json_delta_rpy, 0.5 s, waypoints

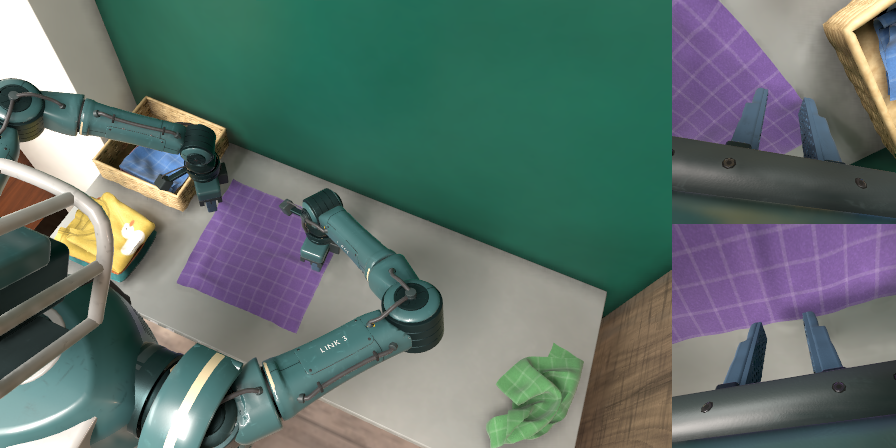R 463 -213 830, 0 -1 -100, 100 3 0, 36. L 482 63 855, 1 5 -100, 77 64 4, 31. Base. Camera -15 -396 1911, 46 15 -88, 39 -92 5

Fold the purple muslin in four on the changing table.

{"right": {"position": {"x": -16.0, "y": 0.2, "z": -4.3}, "rotation": {"roll": 0.0, "pitch": 0.1, "yaw": 0.0}}, "left": {"position": {"x": -37.0, "y": -7.9, "z": -20.5}, "rotation": {"roll": -2.8, "pitch": 0.0, "yaw": -33.0}, "grip": 0.31}}
